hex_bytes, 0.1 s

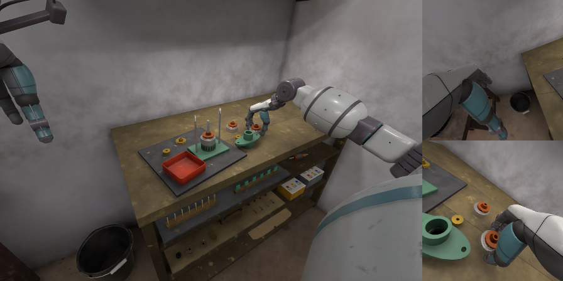R 221 424 789, -1 100 2, -59 -3 81, 50, tips 21 18 153, 33 91 155, 9 86 155. L -361 165 330, 0 100 0, 79 0 -61, 119, tips 22 14 152, 30 -130 154, 6 -130 154. Camera 448, 0 53 85, 100 0 0

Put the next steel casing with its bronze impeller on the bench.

800800800800800800929800800800800800800800800800800800800800800800000800800800800800800800800800
